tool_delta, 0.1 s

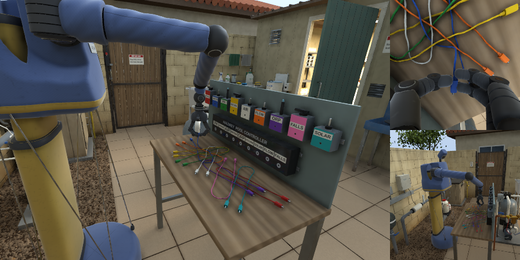R 36 481 1252, 1 100 1, -98 1 18, 4, tips 0 -15 157, 15 8 160, -15 14 160. Base. Camera 550, 1 33 94, 100 -2 0

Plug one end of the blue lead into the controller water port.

R541464490500500527496t500518489i500484490m500483490 B500500500
